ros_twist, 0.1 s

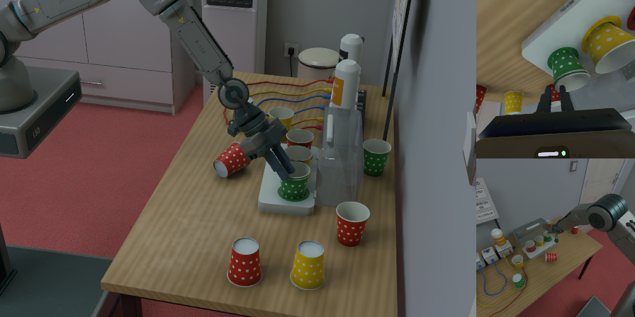R 788 -59 104, 61 -18 -77, 46 87 16, 16. Base. Camera 857 -1207 856, -13 84 -53, 99 17 2

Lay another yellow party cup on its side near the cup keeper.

twist: {linear: {x: -0.032, y: -0.010, z: 0.137}, angular: {x: -0.05, y: -0.07, z: 0.00}}
gripper: {position: 0.016}
cmd_vel: {linear: {x: 0.000, y: 0.000}, angular: {z: 0.00}}
